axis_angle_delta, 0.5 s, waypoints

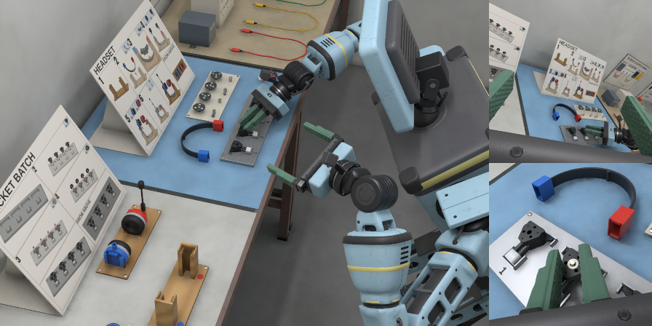R 525 -380 44, 75 41 -51, 48 -88 1, 18. L 479 149 393, 67 -74 -7, -67 -64 36, 110. Base. Camera 684 1286 1350, -7 -75 -66, -100 7 3

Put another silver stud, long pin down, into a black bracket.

right position: 0.1 -1.0 2.0; rotation: -0.06 0.46 -0.88 3.4; gripper: 2.1
base: 0.0 0.0 0.0
